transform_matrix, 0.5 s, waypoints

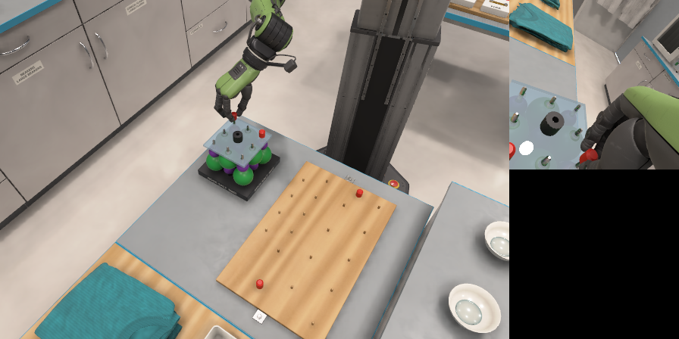R 388 -357 138, 2 -8 -100, 74 -66 7, 10, tips 16 33 125, 24 58 126, 7 58 125, -10 41 63. Base. Camera 1075 -87 843, -59 -19 -79, -30 96 0
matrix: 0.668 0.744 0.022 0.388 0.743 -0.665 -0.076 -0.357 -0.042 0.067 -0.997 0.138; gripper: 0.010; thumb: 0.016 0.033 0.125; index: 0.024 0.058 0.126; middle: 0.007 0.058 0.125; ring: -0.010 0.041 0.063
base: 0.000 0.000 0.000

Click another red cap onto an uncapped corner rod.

matrix: 0.636 0.771 0.022 0.388 0.770 -0.633 -0.075 -0.356 -0.043 0.065 -0.997 0.124; gripper: 0.000; thumb: 0.017 0.037 0.124; index: 0.023 0.056 0.126; middle: 0.006 0.057 0.125
base: 0.000 0.000 -0.001
